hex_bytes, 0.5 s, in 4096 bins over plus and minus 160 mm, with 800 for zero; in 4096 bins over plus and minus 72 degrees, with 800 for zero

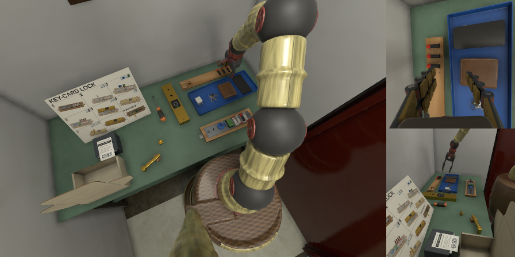R 206 797 716, 3 94 33, 41 29 -86, 63. Base. Camera 938, -1 92 39, 100 1 0

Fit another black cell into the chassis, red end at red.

810429A036697DC7E386A800800800
